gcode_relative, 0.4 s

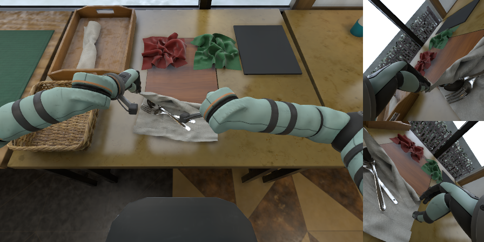R 439 -84 66, 0 0 -100, 99 -16 0, 31, tips 12 18 104, 18 61 105, 4 61 105. L 511 138 89, 20 -6 -98, -94 28 -21, 0, tips 9 -36 105, 16 -38 104, 2 -40 106. Base. Head 0 52. Camera 163 1 543, 46 0 -89, 0 -100 0

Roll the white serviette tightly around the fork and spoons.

T1 G91 G1 X-16.7 Y-1.9 Z-0.3 A0.0 B-0.1 C3.5 S30.2
T2 G91 G1 X-18.6 Y4.7 Z-16.1 A-1.2 B-3.4 C2.2 S0.0
